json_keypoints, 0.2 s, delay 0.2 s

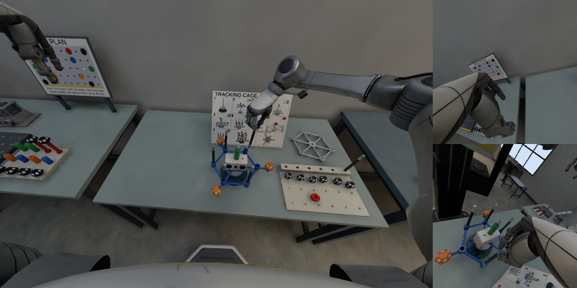R 611 -153 1038, 0 -2 -100, -45 89 -2, 1, tips 17 43 134, 26 63 134, 6 57 130, -11 43 72. L 503 418 1312, 0 0 -100, -87 -49 0, 35, tips 13 -16 134, 16 -87 136, 7 -47 80, -11 -43 71. Base. Camera 133 4 1485, 64 2 -77, 3 -100 0
{"right": {"points": [610.5, -150.9, 1157.9, 615.6, -162.6, 1038.1, 606.1, -143.8, 1037.8], "thumb": [17.2, 42.8, 134.4], "index": [26.0, 63.4, 133.7], "middle": [5.9, 56.7, 130.4], "ring": [-10.7, 43.5, 71.8]}, "left": {"points": [502.8, 418.2, 1431.7, 479.1, 404.8, 1311.7, 526.8, 431.9, 1311.8], "thumb": [12.9, -15.6, 133.7], "index": [15.8, -86.6, 135.5], "middle": [6.9, -46.7, 79.8], "ring": [-11.1, -43.4, 71.0]}, "base": [0.0, 0.0, 0.000]}

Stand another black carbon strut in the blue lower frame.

{"right": {"points": [612.8, -130.1, 1150.8, 618.2, -140.6, 1031.0, 609.2, -122.8, 1030.7], "thumb": [19.0, 49.2, 132.5], "index": [25.3, 60.0, 132.4], "middle": [5.8, 55.9, 129.8], "ring": [-10.6, 43.4, 71.1]}, "left": {"points": [502.8, 418.3, 1431.6, 479.1, 404.9, 1311.6, 526.9, 431.9, 1311.7], "thumb": [13.0, -15.3, 133.7], "index": [16.3, -87.0, 135.5], "middle": [6.9, -46.8, 79.7], "ring": [-11.1, -43.6, 70.7]}, "base": [0.0, 0.2, 0.000]}
